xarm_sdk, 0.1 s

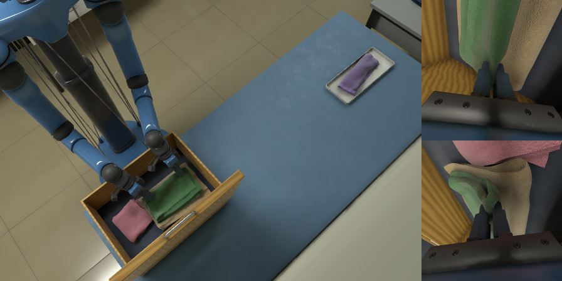R 560 -94 909, 50 28 -82, -86 2 -51, 12. L 565 75 910, 51 6 -86, -86 3 -51, 12. Base. Camera 1155 -110 2425, -37 23 -90, 65 76 -7
right.set_servo_cartesian([560.4, -93.8, 908.6, -148.0, 14.6, -82.6])
right.set_gripper_position(106)
left.set_servo_cartesian([564.9, 75.1, 909.7, -149.2, 3.5, -89.6])
left.set_gripper_position(109)
base.move(0.0, 0.0, 0.0)

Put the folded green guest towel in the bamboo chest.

right.set_servo_cartesian([548.0, -93.2, 900.5, -150.8, 15.1, -83.3])
right.set_gripper_position(58)
left.set_servo_cartesian([552.6, 75.6, 901.6, -151.9, 3.7, -89.8])
left.set_gripper_position(65)
base.move(0.0, 0.1, 0.0)
